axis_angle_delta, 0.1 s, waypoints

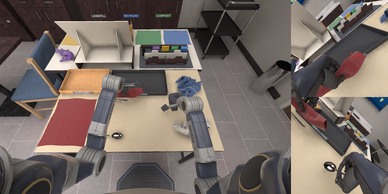R 467 -151 64, 0 0 -100, 98 18 0, 0, tips 18 38 107, 19 51 108, 7 45 64, -10 42 57, -22 41 52. L 534 118 103, -5 0 -100, -100 -1 5, 3, tips 16 -39 123, 21 -57 125, 4 -55 124, -13 -53 122, -27 -55 110. Base. Head 0 56. Camera 104 1 707, 56 0 -83, 0 -100 0

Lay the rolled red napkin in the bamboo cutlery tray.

right position: 0.0 0.0 0.0; thumb: 0.1 0.5 -0.2; index: 0.1 -0.2 -0.1; middle: 0.0 0.0 0.0; ring: 0.0 0.0 0.0; little: 0.1 0.0 0.1
left position: 0.0 -0.1 0.1; rotation: -0.12 -0.98 0.17 0.5; gripper: 0.0; thumb: 0.0 -1.2 -0.5; index: -0.1 0.9 -0.3; middle: 0.0 0.3 -0.1; ring: 0.1 0.0 -0.1; little: 0.0 0.1 0.0
base: 0.1 0.6 0.0
head: -0.6 -0.2
